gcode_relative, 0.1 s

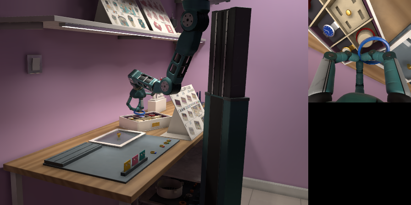R 213 -445 117, 5 -16 -99, 70 71 -8, 5, tips 0 -10 137, 11 6 137, -9 5 136. Base. Camera 783 1263 489, -37 -91 -17, -93 37 2

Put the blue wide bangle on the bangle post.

G91 G1 X-1.0 Y-2.6 Z-9.2 A-0.1 B-0.3 C-0.4 S0.0
